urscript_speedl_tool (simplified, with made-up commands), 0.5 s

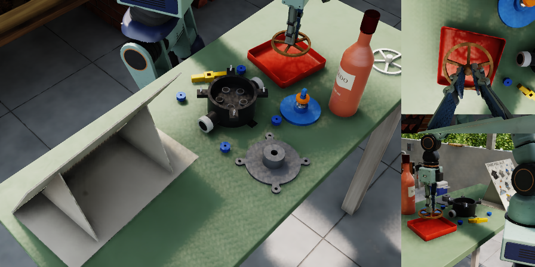R 257 884 1108, 1 100 0, -49 0 -87, 17. Camera 992, 0 77 64, 100 0 0

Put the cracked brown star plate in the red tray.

speedl(in_tool([-0.013, -0.001, 0.121, 0.00, 0.00, 0.00]), a=5)
rq_move(236)
